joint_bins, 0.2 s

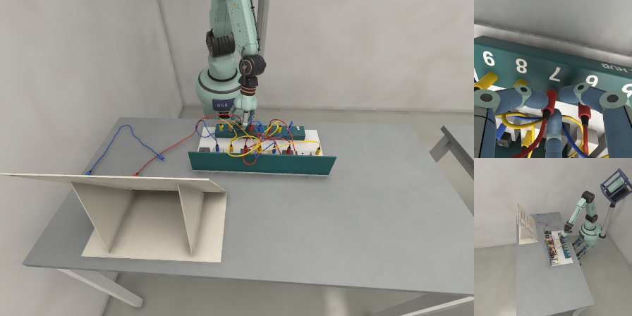R joints -15 14 126 -33 28 -16, 390 50 62, 17 -18 -97, 51 86 -7, 15, tips 0 -15 132, 15 8 141, -12 8 132. Torso joints 255. Base. Camera 1130 -36 688, -67 6 -74, 11 99 -2

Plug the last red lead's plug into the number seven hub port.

128 128 130 125 124 131 0 128 128 128 128 128 128 128 128 128 128 128 128 128
